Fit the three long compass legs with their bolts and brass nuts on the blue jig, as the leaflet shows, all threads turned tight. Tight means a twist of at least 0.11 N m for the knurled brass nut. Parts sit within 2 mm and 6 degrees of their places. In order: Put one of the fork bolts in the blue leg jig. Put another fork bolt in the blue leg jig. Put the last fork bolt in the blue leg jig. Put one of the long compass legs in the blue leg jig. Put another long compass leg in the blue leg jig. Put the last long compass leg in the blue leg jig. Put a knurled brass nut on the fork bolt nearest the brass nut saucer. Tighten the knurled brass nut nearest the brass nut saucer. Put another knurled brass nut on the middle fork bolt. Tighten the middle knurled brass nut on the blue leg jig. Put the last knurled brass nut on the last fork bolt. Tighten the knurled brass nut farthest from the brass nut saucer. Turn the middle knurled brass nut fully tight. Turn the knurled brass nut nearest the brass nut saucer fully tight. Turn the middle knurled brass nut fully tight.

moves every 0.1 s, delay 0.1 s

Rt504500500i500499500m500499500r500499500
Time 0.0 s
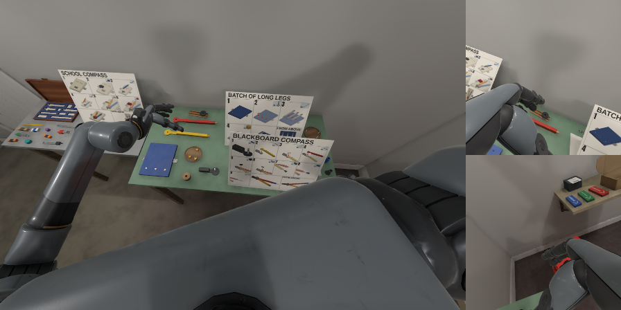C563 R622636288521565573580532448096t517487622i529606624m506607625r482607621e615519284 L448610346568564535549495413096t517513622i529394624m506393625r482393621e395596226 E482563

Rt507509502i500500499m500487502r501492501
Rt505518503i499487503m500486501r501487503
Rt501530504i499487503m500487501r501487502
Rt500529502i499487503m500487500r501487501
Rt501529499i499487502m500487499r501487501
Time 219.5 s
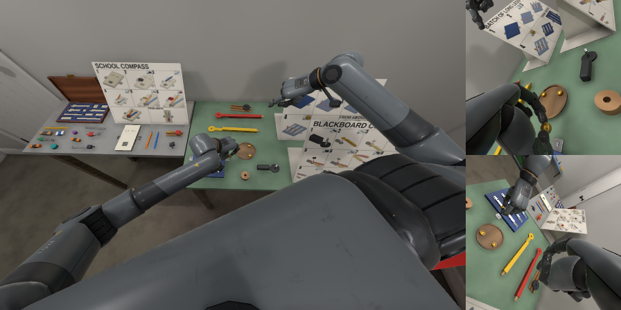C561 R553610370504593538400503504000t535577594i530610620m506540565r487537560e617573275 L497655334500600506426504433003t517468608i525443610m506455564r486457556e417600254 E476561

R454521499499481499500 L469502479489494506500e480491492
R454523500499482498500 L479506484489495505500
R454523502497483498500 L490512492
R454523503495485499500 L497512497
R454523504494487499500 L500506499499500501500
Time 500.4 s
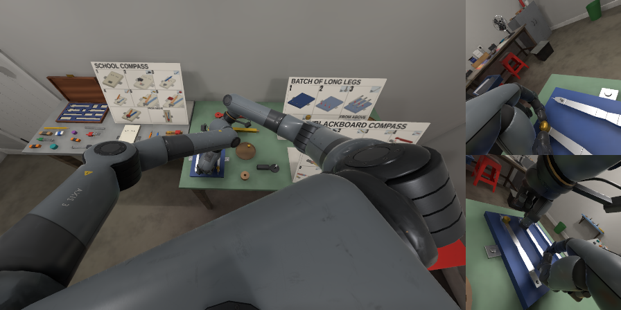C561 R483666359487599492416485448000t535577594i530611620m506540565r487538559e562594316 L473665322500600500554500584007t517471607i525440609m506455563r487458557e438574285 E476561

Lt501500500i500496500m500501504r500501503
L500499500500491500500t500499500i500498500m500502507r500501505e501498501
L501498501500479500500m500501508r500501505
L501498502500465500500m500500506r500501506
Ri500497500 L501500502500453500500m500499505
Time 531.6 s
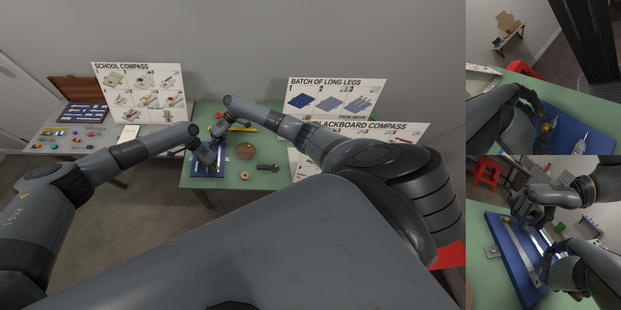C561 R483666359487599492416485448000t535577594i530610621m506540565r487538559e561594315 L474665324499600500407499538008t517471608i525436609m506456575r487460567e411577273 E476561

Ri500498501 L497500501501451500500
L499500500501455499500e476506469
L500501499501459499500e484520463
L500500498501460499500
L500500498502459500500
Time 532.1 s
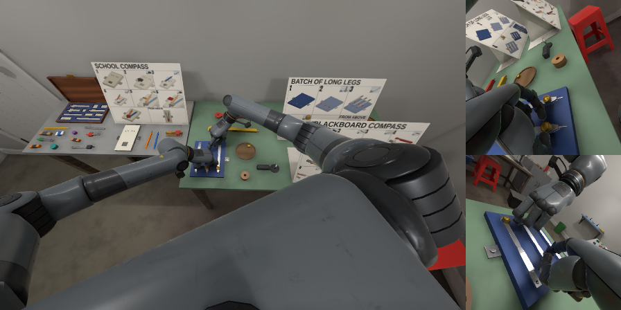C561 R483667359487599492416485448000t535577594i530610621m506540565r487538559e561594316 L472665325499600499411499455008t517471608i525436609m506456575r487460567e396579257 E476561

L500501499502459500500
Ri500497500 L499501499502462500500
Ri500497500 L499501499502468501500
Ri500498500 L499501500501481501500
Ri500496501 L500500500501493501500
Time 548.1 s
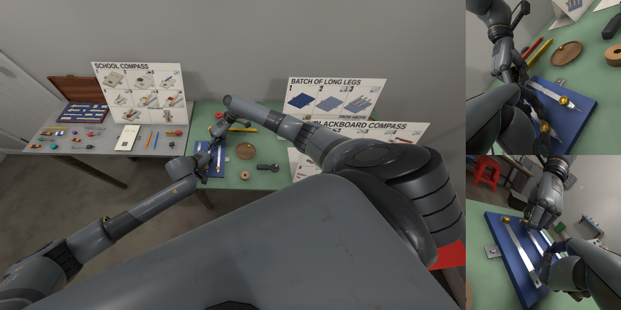C561 R483666359488599492416485448000t535577594i530610620m506540565r487538559e562594316 L472665324500600500461500408007t517471607i525437609m506456575r487460567e403599235 E476561

Ri501497502 Li500505500
Ri501497501 Lt500503500i499505500
Ri501499501 Lt501502500i500501500
Ri501499500 Lt501498498i500502498m500500499r500500499
Ri501499500 Lt501495498i500503497m500500497r500500497
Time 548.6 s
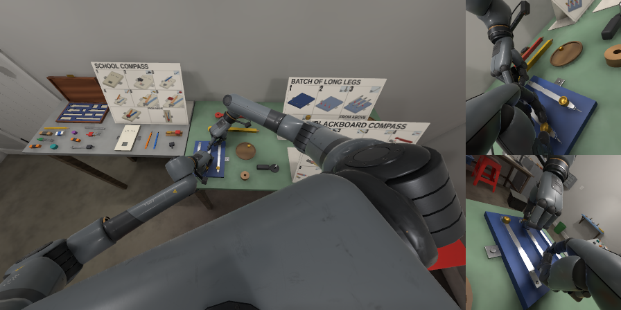C561 R483666359487599492416485448000t535577594i530611621m506540565r487538559e561594316 L472665324500600500461500408004t517469607i525442609m506456575r487460567e403600235 E476561

Ri501498500 L500500500500502500500t500498499i500501499
Ri501497501 L500500500500508500500t500497500i500503499m500500497r500500497
Ri500496501 L501500500500516500500m500500497r500500497
Ri500496501 L502501501500525500500m500500497r500500497
Ri500497501 L501501501500531499500m500500497r500500497
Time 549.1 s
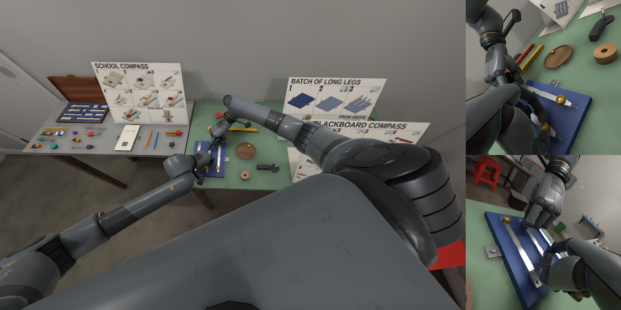C561 R483666359488599493416485448000t535577594i530610620m506540565r487538559e562594316 L472665324499600500441500420002t517468607i525443608m506456570r487460562e399593241 E476561

Ri501497501 L501500501499532499500m500500497r500499498
Ri501497501 L501500501499531500500t501496499i500504499r500499498
Ri501497501 L501500501499530500500i500504498m500500497r500499498
Ri501497501 L500501501499531500500t501495498i500505497r500499498
Ri501497502 L500501501499532500500t501494498i500506497m500499498r500499498e513479530
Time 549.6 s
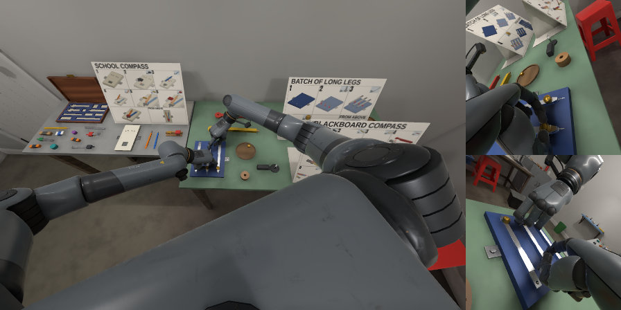C561 R483666359488599493416485448000t535577594i530610620m506540565r487538559e562594316 L473665324499600500406500465002t517468607i525443608m506456565r487458558e396572262 E476561

Ri500497502 L501500500499534500500
Ri500497502 L502500500499535499500m500499499
Ri501497501 L502500500499535499500
Ri501498500 L502500499499535500500
Ri501499500 L502501499499535500500
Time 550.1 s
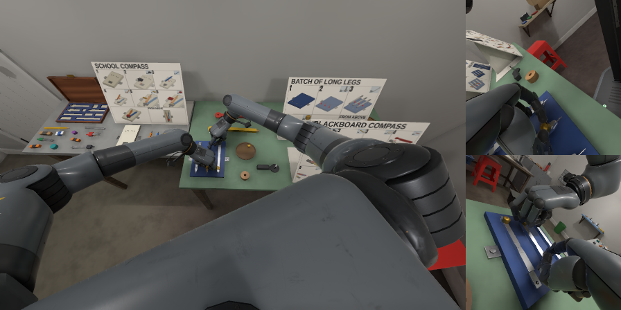C561 R483666359487599493416485448000t535577594i529610621m506540565r487538559e562594316 L473665324500600501402500521002t517468607i525443609m506455564r486458557e404573269 E476561

Ri501497501 L502501499499534500500e529502519
Ri501497501 L502500499500534500500
Ri500497501 L502500499500535500500
Ri501497501 L502501499499535501500
Ri501497501 L501501499499535501500e533498515
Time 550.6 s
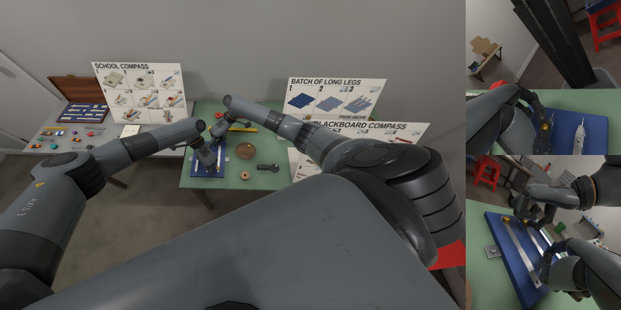C561 R483666359488599493416485448000t535577594i530610621m506540565r487538559e562594316 L474665323501600500439500580002t517468607i525443609m506455564r486458557e422575280 E476561

Ri501497501 L501501499500535501500
Ri501497501 L501501499500534501500
Ri501497501 L501501499500534500500
Ri501497501 L501501499500535500500
Ri501497501 L500501499500535501500e520495506
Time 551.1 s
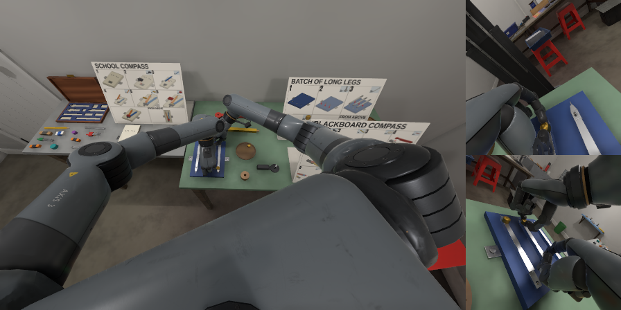C561 R483666359488599493416485448000t535577594i530610621m506540565r487538559e562594316 L474665323501600500499500600002t518468607i525443609m506455564r486458557e434574284 E476561

Ri501497501 L500501499500535501500
Ri501497501 L500501499500534501500
Ri501497501 L500501499500528501500
Ri501497501 L501501499500521501500
Ri501497501 L501501500500512500500
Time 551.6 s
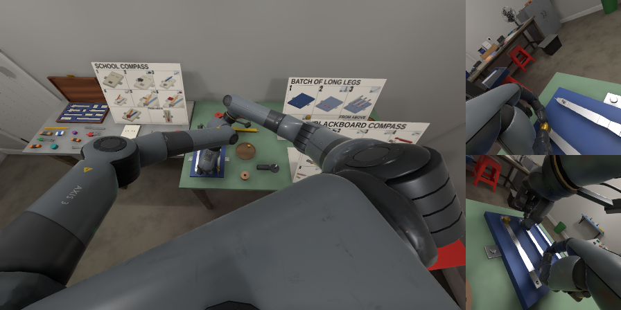C561 R483667359488599492416485448000t535577594i530610620m506540565r487538559e561594316 L473665322500600500550500586002t517468607i525443609m506455564r486458557e439572286 E476561

Ri501497501
Ri501498501 L501501500500501500500
Ri501498501
Ri501498501 Lt500496498i499505497
Ri501497501 Lt500499499i500502499
Ri501497501 Lt500501500i500499500
Ri501497502 Lt500501500
Ri501497502 Lt500502500i500498500
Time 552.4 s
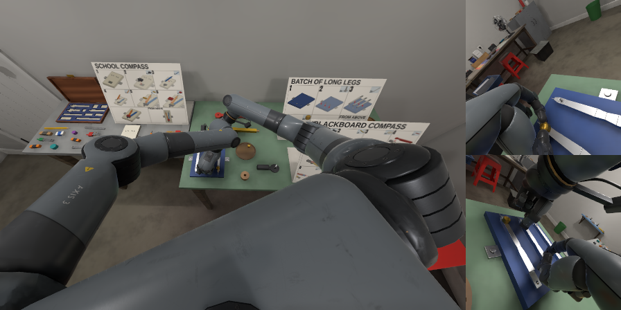C561 R483667359488599492416485448000t535577594i530610620m506540565r487538559e561594316 L473666322500600500554500584004t517469607i525442609m506455564r486458557e439572286 E476561

Ri501497501 Lt500503500i500497500
Ri501499500 Lt500504500i500496500
Ri501499500 Lt500502500
Ri501497501 L500500500500498500500t500500501i500497500m500501504r500501503
Ri501496501 L500499500500488500500m500501507r500502506
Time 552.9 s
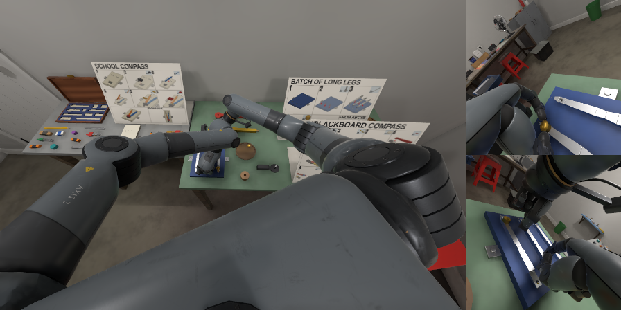C561 R483667359487599492416485448000t535577594i530611620m506540565r487538559e561594316 L473666322500600500553500585009t517472607i525437609m506455565r487458558e439572286 E476561

Ri501496501 L501498501500475500500i500499500m500502508r500502507e497501499
Ri501497501 L500498502500461500500m500500506r500501505
Ri501497501 L500499502500451500500m500500504r500500504
Ri501497501 L500500502500446500500e473505492
Ri501497502 L500500503500445500500
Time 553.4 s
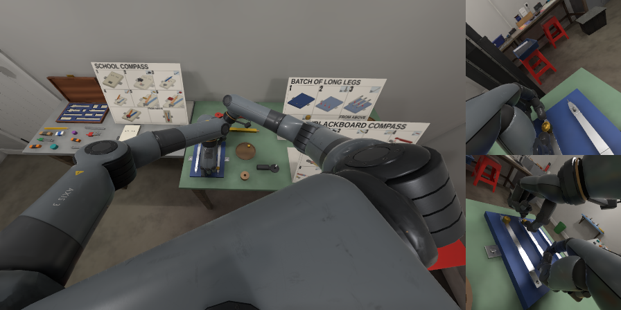C561 R483667359487599492416485448000t535577594i530610620m506540565r487538559e561594315 L474665323499600500482499598009t517471608i526436609m506456574r487460566e432574284 E476561

Ri501497502 L499500503500445499500m500500501e458502485
Ri501496502 L499500502500445499500
Ri501496501 L498500502500445499500e452499476
Ri501496501 L497500502501446499500
Ri501498500 L497500502501449499500
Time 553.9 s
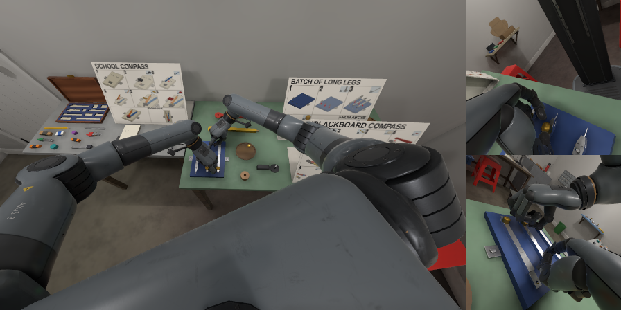C561 R483666359487599492416485448000t535577594i529610621m506540565r487538559e561594316 L474665324499600500411499545009t517471608i526436609m506456575r487460566e413574276 E476561

Ri501497501 L498500501501451500500e466489477
Ri501498501 L498500500501457500500
Ri501497501 L499500499501463499500e480495482
Ri501497501 L500500499501467499500e485514473
Ri501497501 L501500498501468499500
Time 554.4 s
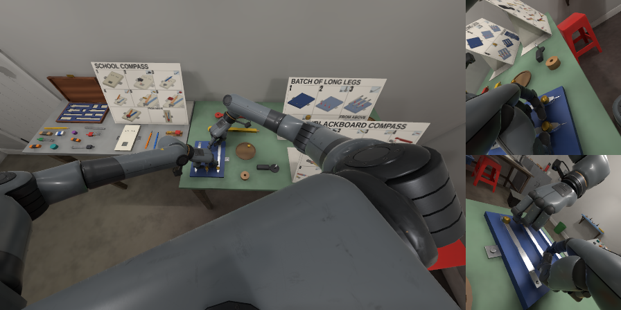C561 R483667359487599492416485448000t535577594i530610620m506540565r487538559e561594315 L472665324499600499408499461009t517471608i526436609m506456575r487460566e396572261 E476561

Ri501497501 L500501498501465499500
Ri501497501 L499501498501462500500
Ri501497501 L497501499502463501500
Ri501497501 L498501500502466501500
Ri501497501 L499501500501475500500
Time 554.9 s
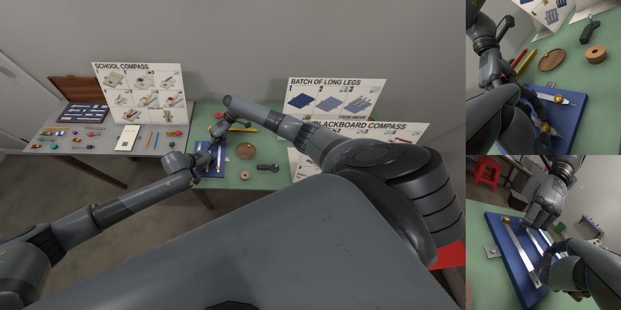C561 R483667359487599492416485448000t535577594i530610621m506540565r487538559e561594316 L472665324500600499446499416009t517471608i526436609m506456575r487460566e398591243 E476561

Ri501497501 L499500500501488501500
Ri501497501 L500500500501497501500
Ri501497501
Ri501497501
Ri501497501
Ri501498501 Lt500498500i500503500
Ri501498501 Lt500495500i500505500
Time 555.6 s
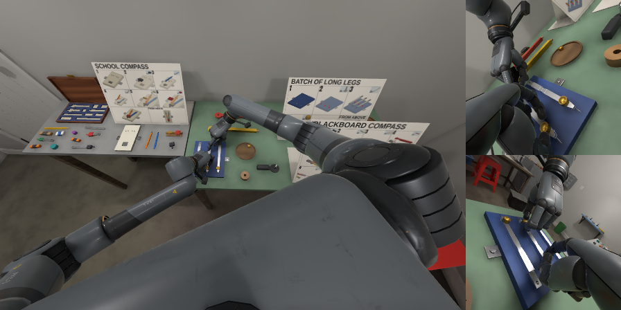C561 R483667359487599492416485448000t535577594i530610620m506540565r487538559e561594316 L472665324500600500461500408009t517471608i526436609m506456575r487460566e403599236 E476561

Ri501497501 Lt500496500i500505500
Ri501497501 Li500505500
Ri501497501 Lt500503500i500505500
Ri501497502 Lt500500499i500502499
Ri501497502 Lt501494497i500505496m500500498r500500498
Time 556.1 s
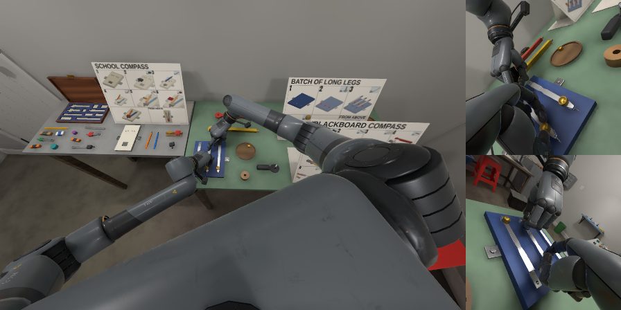C561 R483667359488599493416485448000t535577594i530610620m506540565r487538559e561594316 L472665324500600500460500408004t517470608i525443610m506456575r487460566e403599236 E476561

Ri501497501 Lt501489495i499508494m500500497r500500497
Ri501498501 L499500500500501500500t501493497i499507496m500500497
Ri501498501 L500500500500507500500t501492497i499509495m500500497r500500497
Ri501497501 L500500501500514500500m500500497r500500497
Ri501499500 L500501501500521500500t501491497m500500497
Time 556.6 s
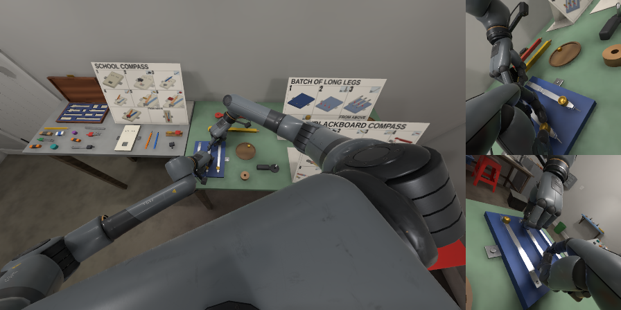C561 R483667359487599492416485448000t535577594i530611621m506540565r487538559e561594316 L472665324500600500454500411002t517468607i525443609m506456571r487459562e400596239 E476561

Ri501499500 L501501501500526500500i499510495m500500497r500500497
Ri501498501 L501501501499529500500t502490496i499511494m500500497
Ri501497501 L501501501499529499500t502488495i499512493m500500497r500499497
Ri501497501 L501501500499528499500m500500497
Ri501497501 L501501500500528500500m500500497r500499498
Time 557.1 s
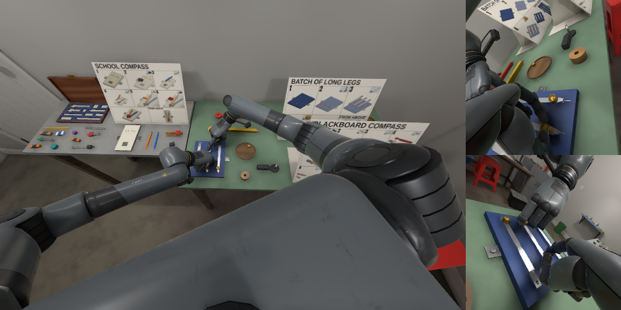C561 R483667359488599493416486448000t535577594i530611621m506540565r487538559e561594316 L473665324500600500420500440002t517468607i525443609m506456567r487459559e395582252 E476561

Ri501497501 L500501501500528500500m500499498r500499499
Ri501497501 L500501501499529500500e513482526
Ri501497501 L501501500499529501500
Ri501497501 L501501500499530500500
Ri501497501 L501500500499530499500
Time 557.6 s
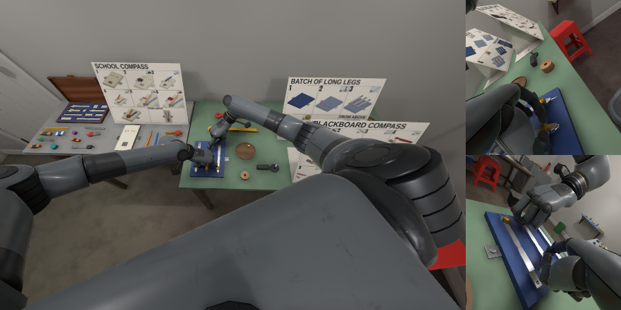C561 R483666359487599493416485448000t535577594i530610621m506540565r487538559e561594316 L473665324499600501400499493002t518468607i525443609m506455564r487458557e401570269 E476561

Ri501497501 L501500500499530500500
Ri501497501 L502501500499530500500
Ri501497501 L501501500499530500500e524503516
Ri501497501 L501501499500529500500
Ri501497501 L501501499500528501500
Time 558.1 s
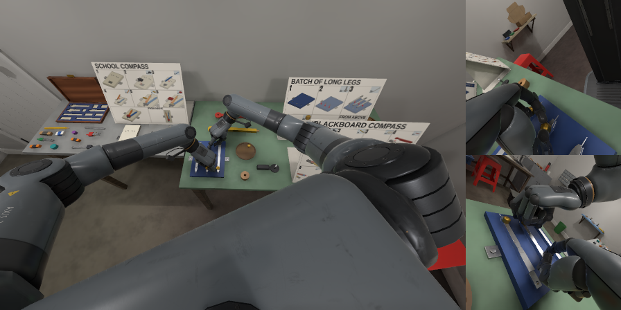C561 R483666359488599493416485448000t535577594i530610621m506540565r487538559e562594316 L474665324500600500411500546002t518468607i525443609m506455564r487458557e412573276 E476561

Ri501497501 L501500500499524501500
Ri501497501 L501500500499519500500
Ri501497501 L501500500500511500500
Ri501497501
Ri501497501
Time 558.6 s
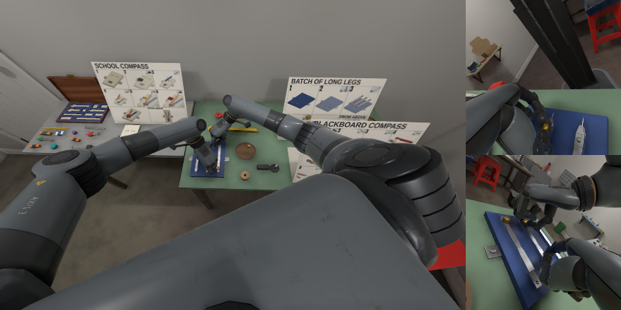C561 R483666359488599492416485448000t535577594i530610620m506540565r487538559e562594316 L474665323500600500431500572002t518468607i525443609m506455564r487458557e419574279 E476561

Ri501497501
Ri501497501 Lt500491496i499509494
Ri501497501 Lt500497499i500503498
Ri501497501 Lt500501500i500499500
Ri501497501 Lt500502500
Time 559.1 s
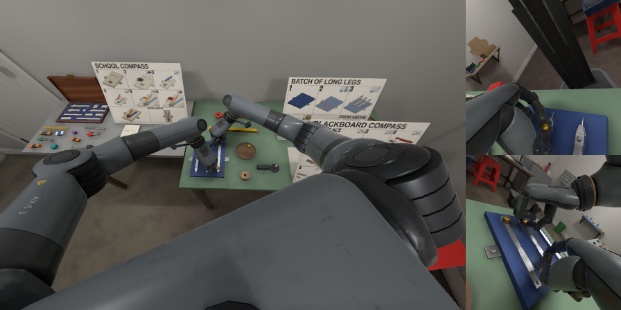C561 R483666359488599493416485448000t535577594i530610620m506540565r487538559e562594316 L474665324500600500431500573002t517468607i525443609m506455564r487458557e419574279 E476561

Ri501497501 Lt500502500i500498500
Ri501497501 Lt500503500i500497500
Ri501497502 Lt500506500i501493500m500500502r500501501
Ri501497502 Lt500505501i501493500m500501505r500501505
Ri501496502 Lt500502500m500500506r500501505
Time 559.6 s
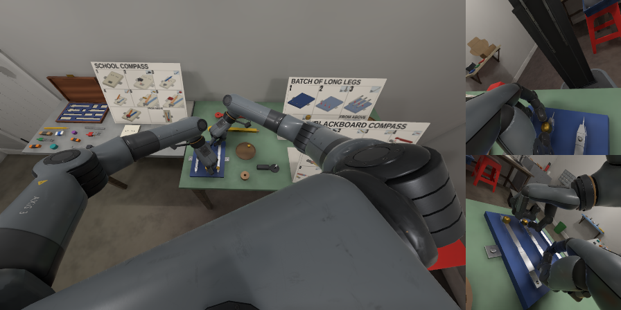C561 R483666359488599492416485448000t535577594i530610621m506540565r487538559e562594316 L474665324500600500431500573012t517474608i526436609m506456566r487459559e419574279 E476561

Ri501497501 Lm500500506r500501506
Ri501497501 Lt500499500m500500506r500501505
Ri501498501 L500495500
Ri501497501 L500489500500498500500m500500503r500500502
Ri501498501 L499487501500493500500r500500501e488490498
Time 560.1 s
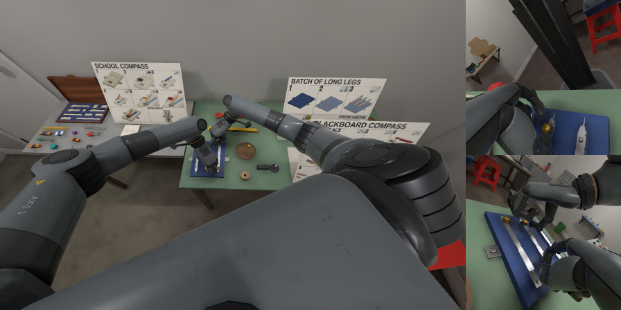C561 R483666359487599492416485448000t535577594i530611621m506540565r487538559e562594316 L474664323500600500431500572012t518474608i526434609m506456574r487460566e419573279 E476561

Ri501497501 L499489501500487500500r500500501
Ri501498500 L499490501500483500500
Ri501497500 L499490501500481500500
Ri501497501 L499491501500484499500
Ri501497501 L500494501500489499500
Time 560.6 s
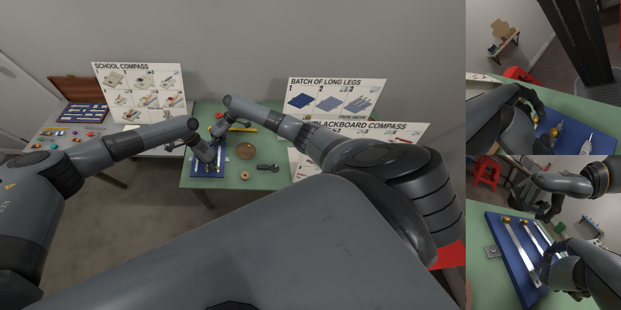C561 R483667359488599492416485448000t535577594i530610620m506540565r487538559e562594316 L474658324499600500414499551012t518474608i526434609m506456575r487460567e410570276 E476561

Ri501496501 L500498500500494500500
Ri501497501 L500500500
Ri501496501
Ri500496502
Ri500495502
Ri500495502 Lt499502503i500496505
Ri501497502 Lt499512512i501484514
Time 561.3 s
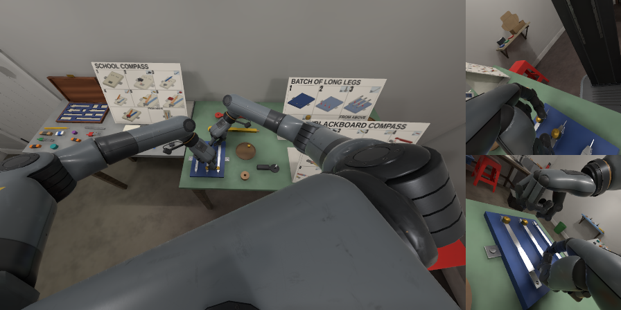C561 R483666359488599492416485448000t535577594i529610621m506540565r487538559e561594316 L474657324500600500410500544013t518474608i526433610m506456575r487460567e407569274 E476561

Ri501497501 Lt499525515i502470515
Ri501497501 Lt500532510i502471508
Ri501497501 Lt501526503i502479500
Ri501497501
Ri501496501 Lt500506499
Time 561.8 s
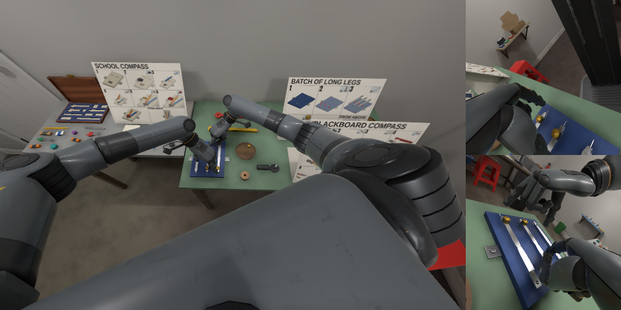C561 R483666359487599492416485448000t535577594i530610621m506540565r487538559e561594316 L474657324500600500410500544067t517509623i529397624m506456575r487460567e407569274 E476561

Ri501496501
Ri501497501
Ri501497502
Ri501496502
Ri501496502
Ri501497501
Ri501497501
Ri501497501
Ri501497501
Ri501497501
Ri501497501
Ri501497501
Ri501497501
Ri501497501
Ri501497501
Ri501497501
Ri501497501
Ri501496501
Ri501496501
Ri501497501
Ri501497501
Ri501497501
Ri501497501
Ri501497501
Ri501496502
Ri501496502
Ri501496502
Ri501496501
Ri501497501
Ri501497501 Lt500494502i499507501
Ri501497501 Lt500489501i499513501
Ri501497501 Lt500486501i499514500
Ri501497501 Lt500488500i499512500
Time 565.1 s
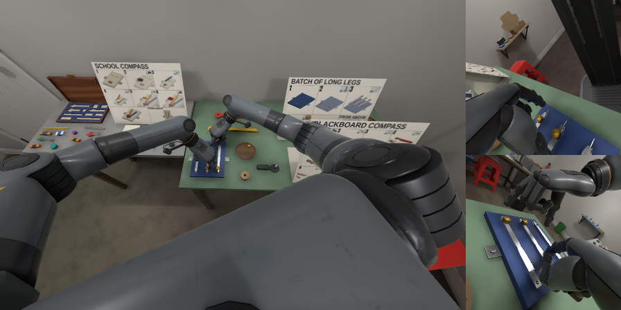C561 R483666359487599492416485448000t535577594i530610621m506540565r487538559e561594316 L474657324500600500410500544057t517504624i528405625m506456575r487460567e407569274 E476561

Ri501497501 Lt500489500i499512500
Ri501497501 Lt500488500i499513500
Ri501497501 Lt500489500i499512500
Ri501497502 Lt500490500i499512500
Ri501497502 Lt500492500i499511500
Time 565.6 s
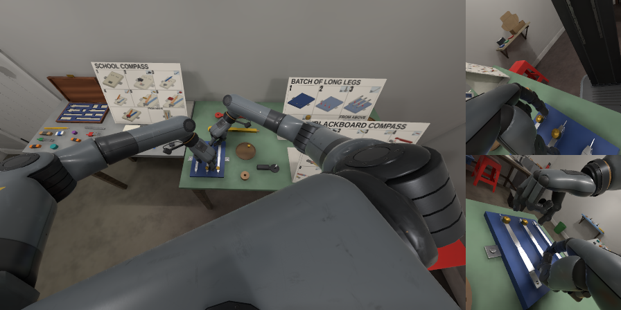C561 R483666359488599492416485448000t535577594i530610620m506540565r487538559e561594316 L474657324500600500410500544032t517488624i526423625m506456575r487460567e407569274 E476561

Ri501496501 Lt500493500i500505500
Ri501496501 Lt500492500i500504500
Ri501497501 Lt500498499i500505499
Ri501497501 Lt501489497i499515496m500500498r500500498
Ri501497501 Lt500497500i500500501m500501500r500500501
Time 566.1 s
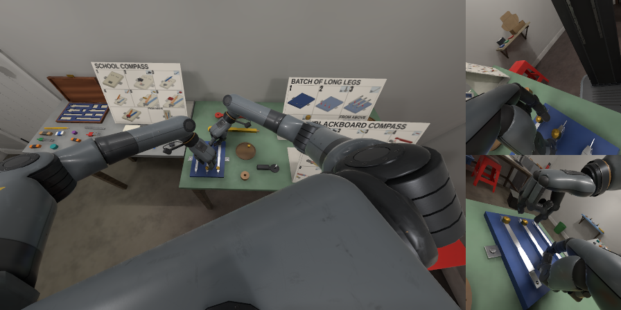C561 R483666359487599492416485448000t535577594i530610621m506540565r487538559e562594316 L474657324500600500410500544014t517477623i525436624m506456575r487460567e407569274 E476561

Ri501497501 Lt500494499i500503499m500501500r500500499
Ri501497501 Lt501486497i499510496m500500497r500500498
Ri501497501 L500500500500498500500t499501501i500496501m500500501r500500501
Ri501497501 L499500500500491500500r500500501e493496497
Ri501497501 L498501500500482500500t499508502
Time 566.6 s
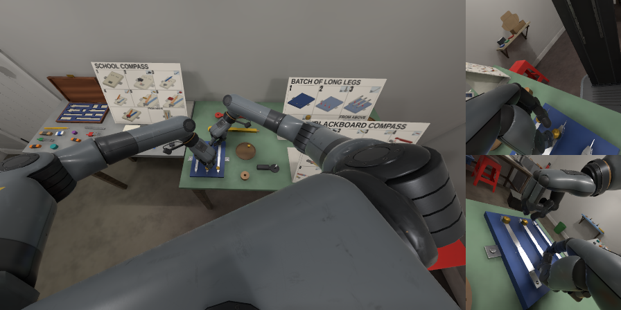C561 R483666359487599492416485448000t535577594i530610621m506540565r487538559e561594316 L474657324500600500409500542002t517467622i525441623m506457574r487460566e406568274 E476561

Ri501497501 L497501501500473500500
Ri501496501 L498501501500466500500e479490485
Ri501496501 L498502500501463500500
Ri501497501 L498502500501463500500
Ri501496502 L499501499501466499500e484502481
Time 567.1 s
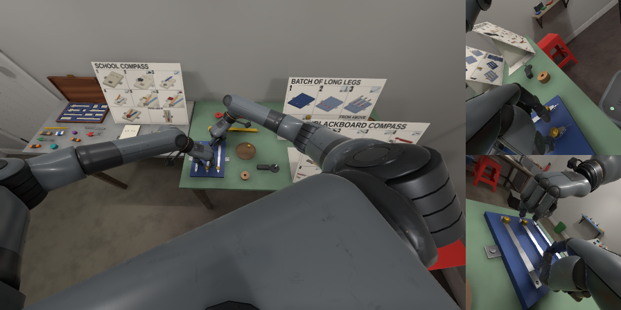C561 R483666359488599492416485448000t535577594i530610620m506540565r487538559e562594316 L472658324499600500401499486010t517472623i525435625m506457575r487460566e396563267 E476561

Ri501496502 L500500499501469499500
Ri501496502 L500501498500472499500
Ri501496501 L500502500501477500500
Ri501497501 L499505501501485500500
Ri501497501 L499507501
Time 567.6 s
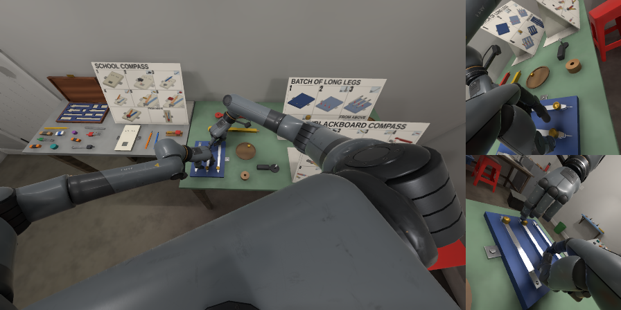C561 R483666359487599492416485448000t535577594i529609621m506540565r487538559e562594316 L473658324500600500420500440010t517473623i525435625m506457575r487460566e392575254 E476561

Ri501497501 L500509500
Ri501497501 L500509500
Ri501497501 L500508500
R500503500i501497501 L500505500
Ri501497501 L500504500
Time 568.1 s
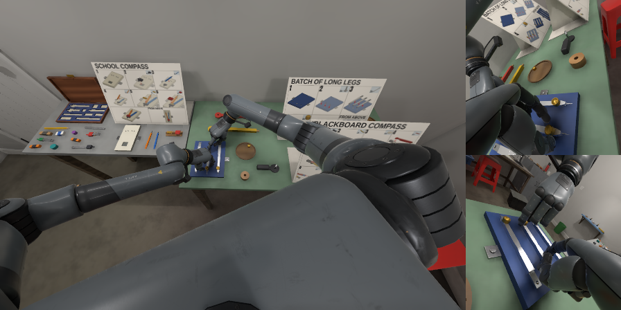C561 R483666359487599492416485448000t535577594i530610621m506540565r487538559e561594316 L472662324500600500421500438010t517473623i525435625m506457575r487460566e393577253 E476561

Ri501497501
Ri501497502
Ri501497502 L499501501500499500500
Ri501496502
Ri501496501 L500500500
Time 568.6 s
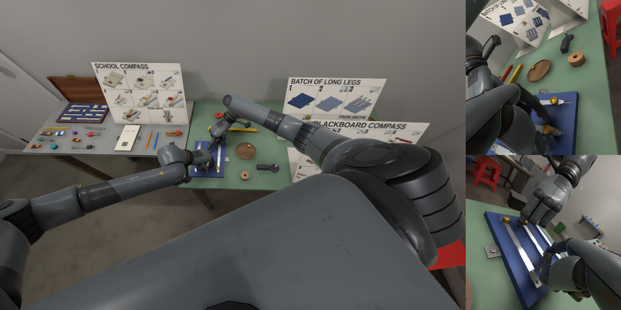C561 R483667359487599492416485448000t535577594i530610621m506540565r487538559e561594316 L472663324500600500422500438010t517473623i525435625m506457575r487460566e393578253 E476561

Ri501496501 Li500502500
Ri501498500 L499500500t500496500i499506500
Ri501497501
Ri501497501 Lt500496500i499506499
Ri501497501 Lt500496500i499507499
Ri501497501 Li500501499
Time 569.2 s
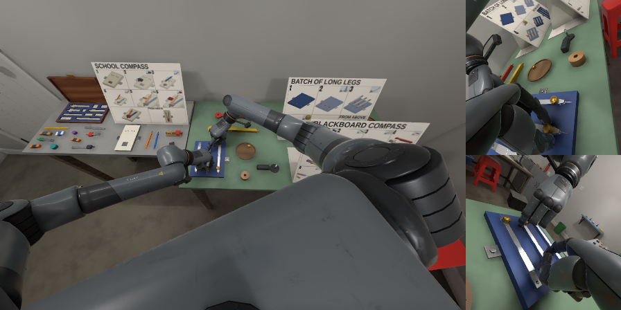C561 R482667359487599492416485448000t535577594i530610620m506540565r487538559e561594316 L472663324500600500422500438004t517469623i525440625m506457575r487460566e393578253 E476561

Ri501497501 Lt501494498i500507497m500500499
Ri501497501 L499500500500503500500t502483494i498518492m500500497r500500498
Ri501497501 L499500501500507500500t504473489i498528486r500500497
Ri501497502 L500500501500511500500t504473488i498529484m500500497r500500497
Ri501497502 L500500501500512500500i498528485m500500497r500500497
Ri501496502 L499499501500512500500t507474489m500500497r500500497
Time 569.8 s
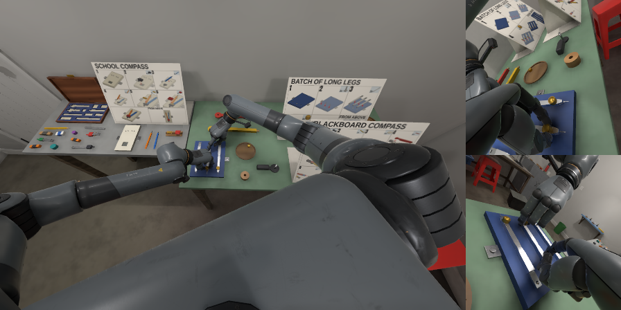C561 R482667359487599492416485448000t535577594i530610620m506540565r487538559e561594316 L472663324500600500416500445000t514465622i524443624m506456572r487460564e393574257 E476561

Ri501497501 L499498502500511500500t509474489m500500497r500500497
Ri501497501 L499499503500507501500m500500497r500500497
Ri501498501 L499499502
Ri501497501 Lm500500497r500499498
Ri501498501
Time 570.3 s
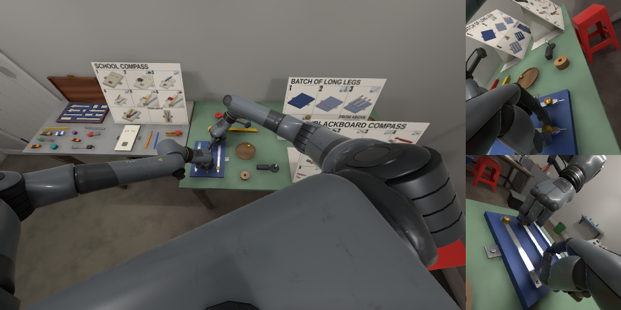C561 R482667359487599492416485448000t535577594i530611621m506540565r487538559e561594316 L472663324500600500409500458000t513465622i524444624m506456567r487460559e395567264 E476561

Ri501498500
Ri501498500 L499499502500503500500t510474488m500499498r500499499
Ri501497500 L499499502500506500500
Ri501497501 L499499502500507500500
Ri501496501 L500499502500508500500
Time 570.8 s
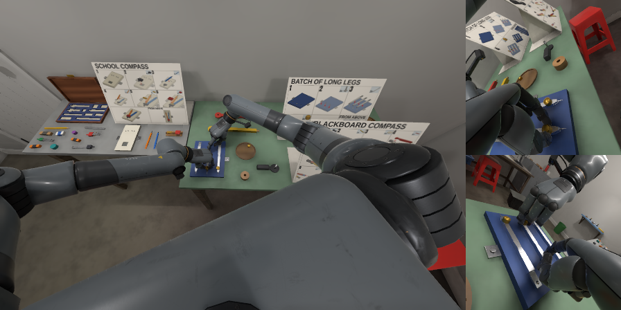C561 R483667359487599492416485448000t535577594i530610620m506540565r487538559e561594316 L472663324500600500408500462000t514465622i524443624m506456564r487458557e396565266 E476561

Ri501495502 L499499501500509500500
Ri501495502 L499499501500508500500i498528485r500499499e504496506
Ri501495502 L500499501500505500500
Ri501495502
Ri501496502
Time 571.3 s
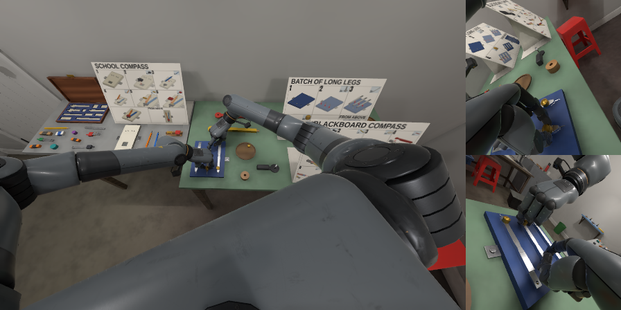C561 R482667359487599492416485448000t535577594i530610620m506540565r487538559e561594316 L472663324500600500403500474000t515465622i524443624m506455564r486457556e397563269 E476561

Ri501496502
Ri501496502
Ri501496501 L499499501500503501500
Ri501496501 L499499501500505500500
Ri501496501 L499500501500507500500t510473489
Ri501497502 L500500501500509500500
